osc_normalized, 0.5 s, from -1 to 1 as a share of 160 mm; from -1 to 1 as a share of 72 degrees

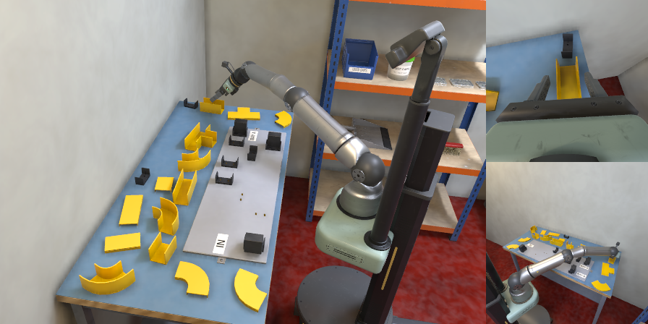R 844 -278 82, 70 17 -69, 24 -97 0, 69. Base. Camera -139 1255 980, 39 -72 -58, -87 -49 3

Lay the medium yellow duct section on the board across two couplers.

[0.005, -0.005, -0.104, 0.000, 0.000, 0.000, -0.26, 0.000, 0.000, 0.000]
